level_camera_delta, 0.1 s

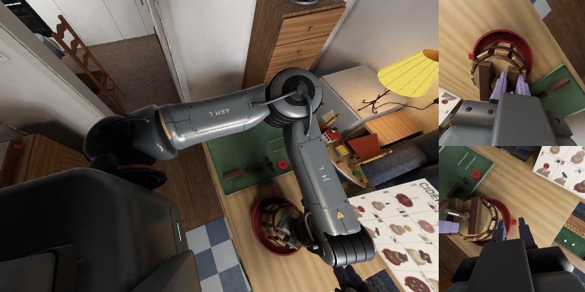R 384 577 -139, 26 79 56, 90 0 -43, 30. L 235 614 -34, 0 100 0, -81 0 58, 23. Base. Camera 824, 0 90 44, 100 0 0

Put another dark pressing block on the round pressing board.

R500500500 L504513501499499500515 B500500500
